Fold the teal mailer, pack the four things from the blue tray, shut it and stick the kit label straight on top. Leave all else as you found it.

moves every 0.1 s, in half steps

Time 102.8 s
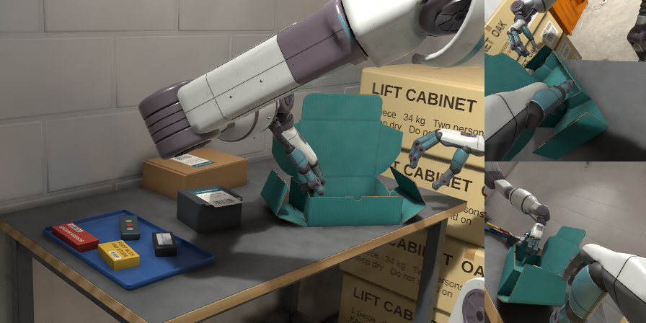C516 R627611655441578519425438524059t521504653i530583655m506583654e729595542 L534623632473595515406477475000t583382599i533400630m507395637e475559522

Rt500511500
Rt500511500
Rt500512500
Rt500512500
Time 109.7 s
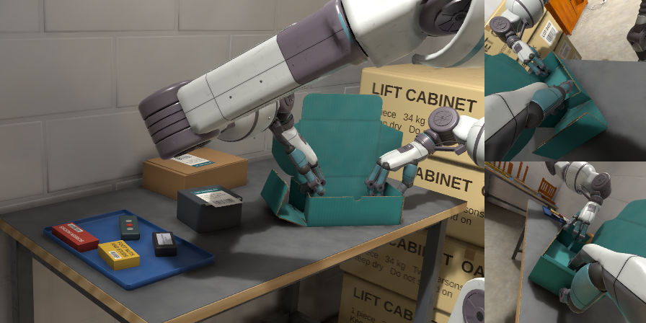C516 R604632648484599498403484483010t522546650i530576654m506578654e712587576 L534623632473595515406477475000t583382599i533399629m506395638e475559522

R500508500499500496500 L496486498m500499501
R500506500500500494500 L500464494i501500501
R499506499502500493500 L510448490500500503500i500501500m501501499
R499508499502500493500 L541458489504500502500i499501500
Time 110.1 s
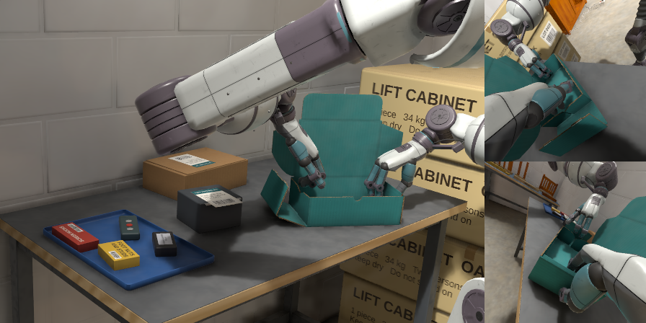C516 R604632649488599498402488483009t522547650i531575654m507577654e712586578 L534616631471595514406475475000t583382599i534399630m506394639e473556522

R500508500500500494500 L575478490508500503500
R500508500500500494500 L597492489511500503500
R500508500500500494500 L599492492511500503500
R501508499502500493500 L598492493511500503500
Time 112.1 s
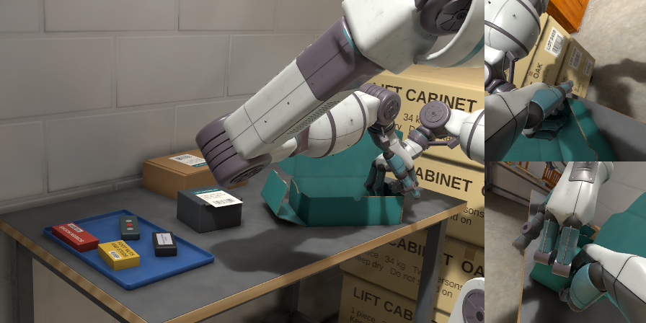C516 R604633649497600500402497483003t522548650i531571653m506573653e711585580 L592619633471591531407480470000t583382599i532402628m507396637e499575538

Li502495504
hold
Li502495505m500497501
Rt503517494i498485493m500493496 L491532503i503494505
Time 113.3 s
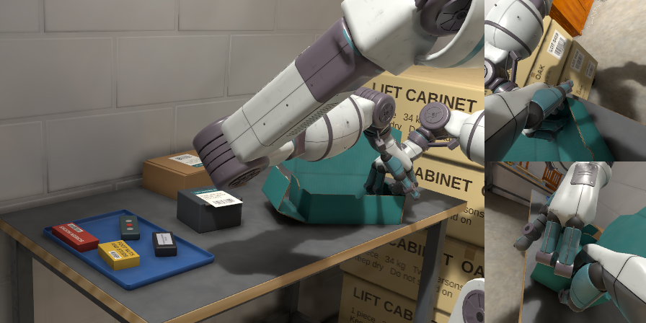C516 R604633648497600500402497483007t521544652i529570653m506572653e711585580 L592621633475592532406485471000t583382599i533400629m507394638e498576536

L490530501
Rm500499500 L492512500
L493494498
L489478494499500517500m500501499
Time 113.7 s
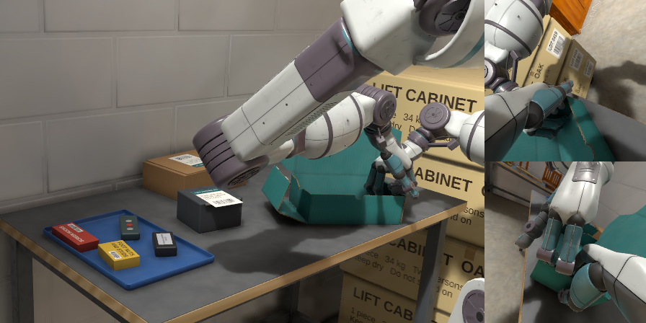C516 R604633648497600499402497483007t522544652i529570653m506572653e711585580 L591619633472591530406481470000t583382599i534396633m507393638e498575538

Rt500502500 L461456490501502510500m500502499
L425440488501502501500i499502498
L400442489500504486500i497505496
Rt500503499 L391456492502506473500i497505496
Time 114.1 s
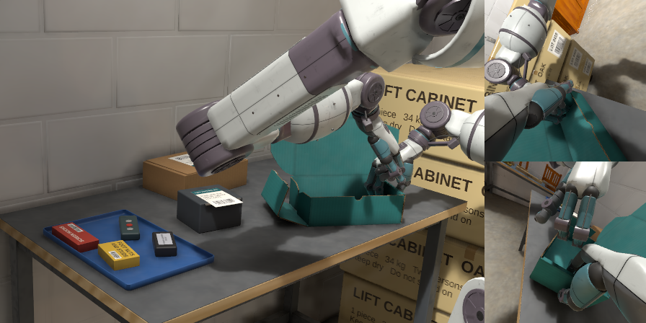C516 R604633649496600500402496483007t522544653i529571653m506572653e711585580 L579609631474591532406482472000t583382599i535396633m507395637e488568533

L393470496503508465500
L400478501504508461500
L404484502504508461500i500501499
L405486504504508461500
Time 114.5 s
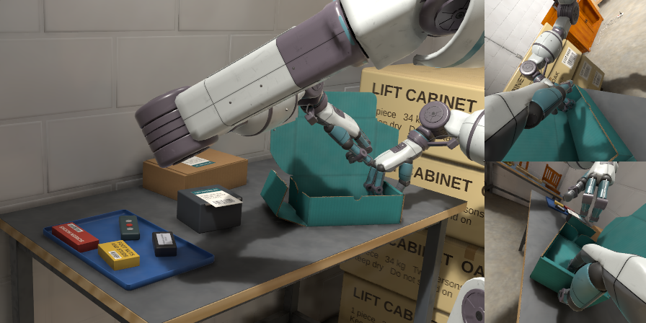C516 R604633649496600500402496483007t522544652i529571653m506572653e711585580 L560602631500593536403508477000t583382599i533399630m507395637e473560515

L398490502504508461500
L391494501506506462500
L384504493505504470500
L390512488504502480500
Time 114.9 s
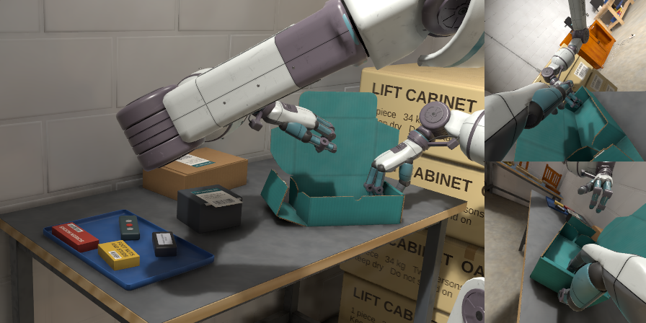C516 R604633649496600500402496483007t522544652i529571653m506572653e711585580 L539600631524589538407533483000t583382599i533400630m507395637e469559502

L428510490
L472506496500500497500
hold
hold
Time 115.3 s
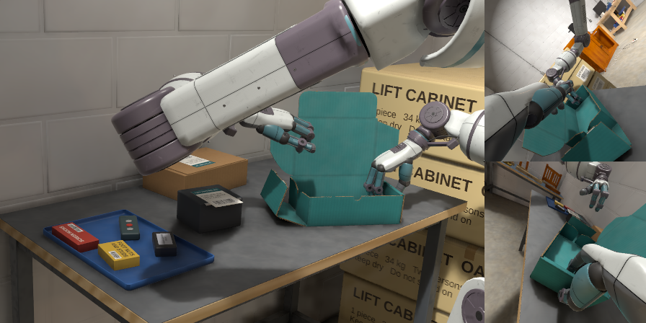C516 R604633649496600500402496483007t522544652i529571653m506572653e711585580 L530601629528588539408537484000t583382599i533400630m507395637e468559499

hold
hold
R500502497i500499500 L499504499
R500502497 L499506499
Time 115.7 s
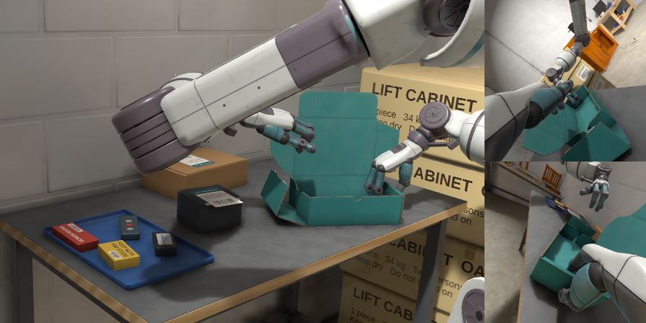C516 R604633648496600500402496483007t522544652i529571653m506572653e711585580 L530601629528588539408537484000t583382599i533400630m507395637e468559499

R500502497
hold
hold
hold
R496502501500496500500t501510497i500493498m500496499 L500502489500496500500
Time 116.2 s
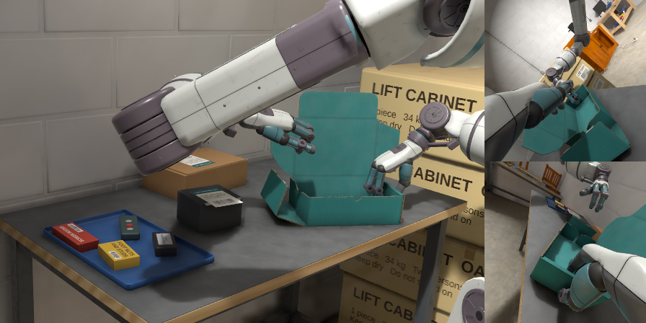C516 R604633648496600500402496483007t522544652i529571653m506572653e711585580 L530601629528588539408537484000t583382599i533400630m507395637e468559499

R490502504500490500500t502521493i500487495m500493497 L498502477500490500500
R484500507500484500500t503529488i500482492m500490495 L498502466500484500500e480478453
R481500506500482500500t503529488 L498500463500482500500
R480502508500482500500i499481492 L500500462500482500500
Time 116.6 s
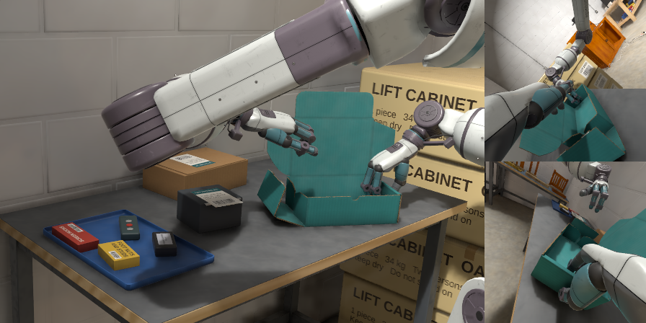C516 R601633649496600499404496473003t522546652i531570653m505570653e707584583 L530601624524588541410536475000t583382599i533400630m507395637e465555490

R480502508500482500500m501491496 L500500462500482500500
R483500508500484500500 L501502466500484500500
R484500504500486500500 L501502472501488499500
L501502483501492499500
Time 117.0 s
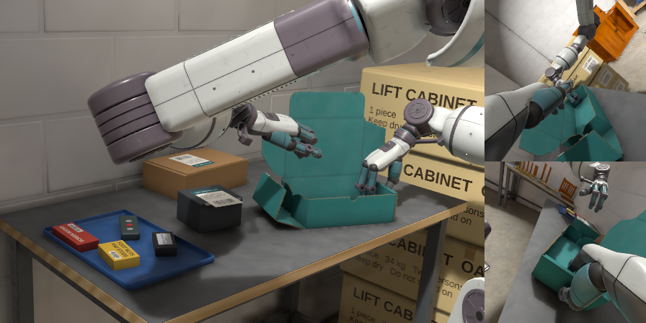C516 R598633651496600499407496463003t522546652i530570653m506570653e702583587 L530602617519588544414536465000t583382599i533400630m507395637e462550481

R497502500499496499500
hold
hold
hold
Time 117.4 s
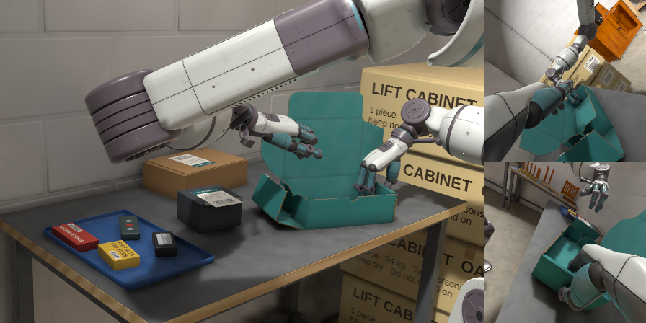C516 R597633651497600498408496461003t522546652i530570653m506570653e701583588 L530602616519588545414537464000t583382599i533400630m507395637e461549480

hold
R501500501 L501500501
R503500503 L501498501
hold
hold
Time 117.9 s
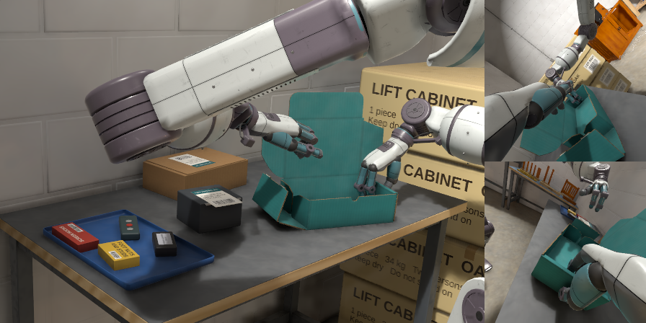C516 R598633651497600498408496461003t522546652i530570653m506570653e701583588 L530601616519588545414537464000t583382599i533400630m507395637e461549480

hold
R497500500501496501500 L503500492500498500500
R497500500501492501500 L508500482500494500500
R496500498500490500500 L512502475500490500500
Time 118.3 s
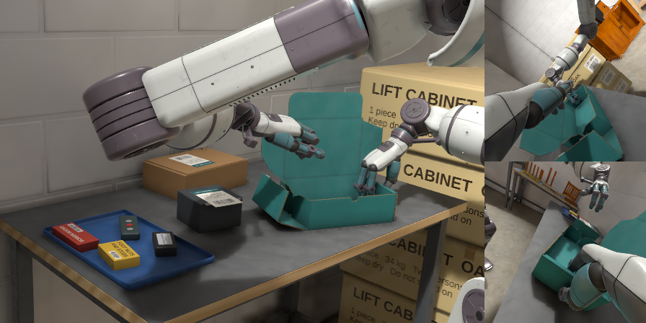C516 R597633651496600499409496458003t523546652i530570653m506570653e700582589 L531601614517588545415537461000t583382599i533400630m507395637e461548478

R496500498499490499500 L514500474500488500500
R496500498500490500500t501528488 L512500475500490500500
R496500498500490500500 L509498481500492500500
L506500489
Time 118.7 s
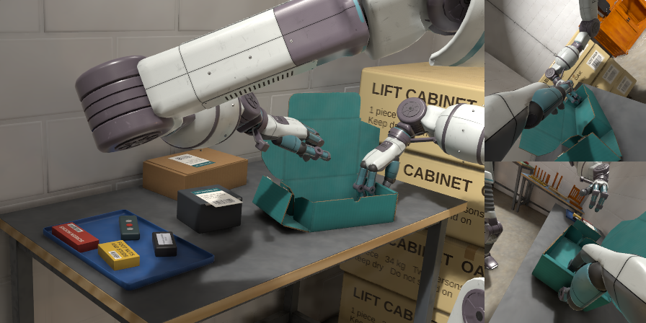C516 R596633651497600498412496452003t522546652i530570653m506569653e698582590 L533601610514588546418536455000t583382599i533400630m507395637e459544474

L503500494
hold
hold
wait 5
Rm500493497
